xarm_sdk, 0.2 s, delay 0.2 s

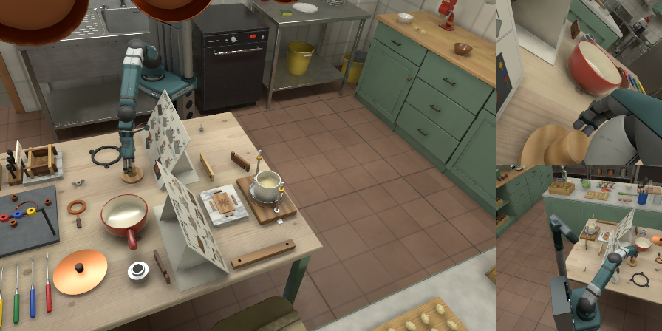R 627 447 68, 0 0 -100, 80 60 0, 54, tips 15 12 125, 21 81 125, 4 81 125. Base. Camera 1328 1485 1201, -63 -38 -68, -58 81 8
arm.set_servo_cartesian([626.9, 447.4, 68.5, -180.0, 0.1, 127.1])
arm.set_gripper_position(481)
arm.move_thumb(15.0, 12.1, 124.7)
arm.move_index(21.3, 81.3, 125.3)
arm.move_middle(3.9, 81.4, 125.2)
base.move(0.0, 0.0, 0.0)

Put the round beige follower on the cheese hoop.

arm.set_servo_cartesian([626.9, 447.7, 68.3, -180.0, 0.0, 127.2])
arm.set_gripper_position(308)
arm.move_thumb(14.9, 24.1, 124.7)
arm.move_index(21.3, 69.3, 125.3)
arm.move_middle(3.9, 69.4, 125.2)
